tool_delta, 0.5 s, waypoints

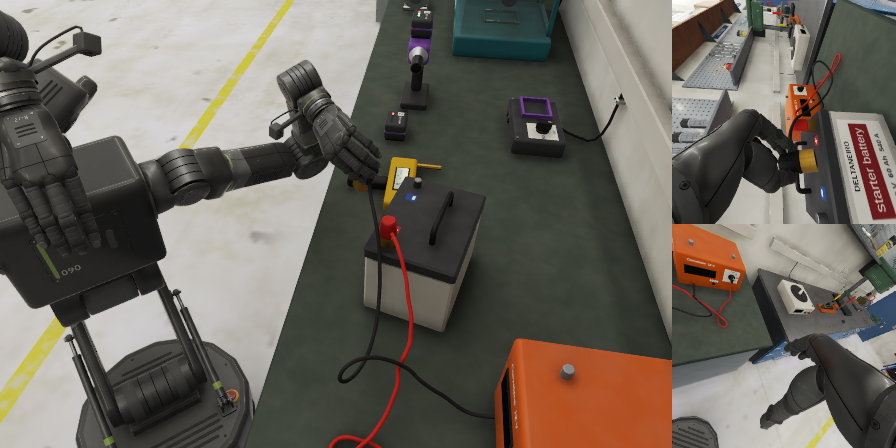R -332 427 491, 0 100 0, 53 0 -85, 96, tips 15 -12 123, 21 106 124, 4 106 125, -13 107 122, -28 104 102. L 48 590 782, 73 65 -21, 6 25 97, 23, tips 8 -14 124, 27 -50 125, 5 -54 129, -12 -47 122, -28 -49 109. Camera 1731, -1 68 74, 100 1 0

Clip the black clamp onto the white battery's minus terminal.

R500500500 L431544542504464507485t509462491i492515493m500515493r500500500l500500500
